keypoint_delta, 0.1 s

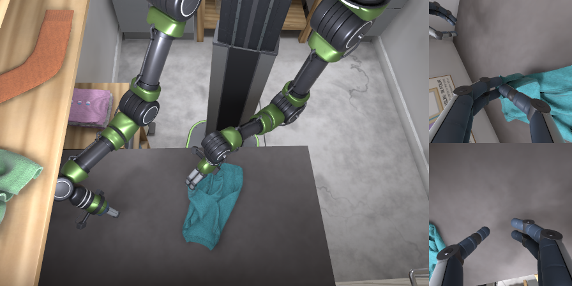R -310 1066 207, 10 99 -3, -94 11 31, 36, tips 0 -27 146, 12 26 147, -12 26 147. L -11 1039 308, -50 75 -44, 55 66 51, 0, tips 0 6 143, 12 -6 145, -12 -6 145. Base. Camera 1186, 6 91 42, 100 -7 0

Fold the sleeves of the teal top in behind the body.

R500500500504500499496501502t500500500i500500500m500500500 L503496502510504494514499482t500495498i500505498m500503499
